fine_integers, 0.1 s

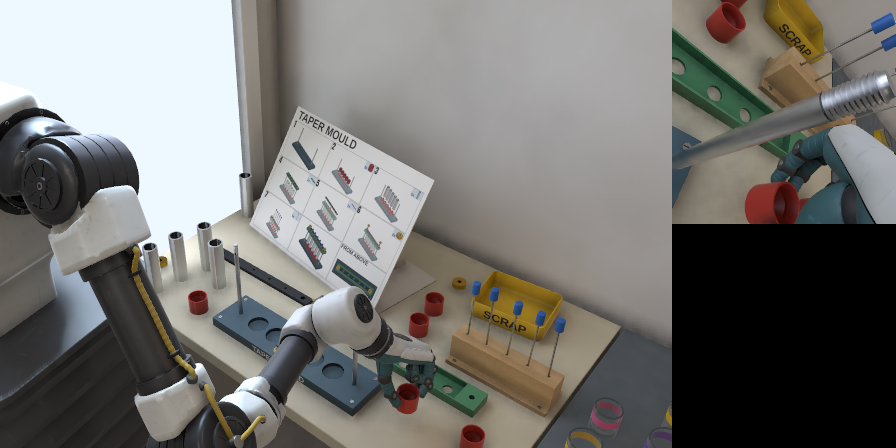R 325 -474 842, -13 -25 -96, 91 -42 -2, 31, tips 15 24 124, 23 70 126, 6 70 125, -10 43 56, -22 42 51. Base. Camera -439 -762 1729, 72 40 -56, 50 -87 1
32510,-47396,84239,25041,16035,-3808,3105,1514,2404,12402,2344,7001,12551,605,7017,12510,-1039,4259,5565,-2214,4206,5052,0,0,0

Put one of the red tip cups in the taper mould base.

36687,-45033,86786,24374,17872,-3164,1662,1615,3411,12197,2261,6377,12433,598,6541,12386,-1062,4280,5553,-2173,4208,5036,0,-10,1
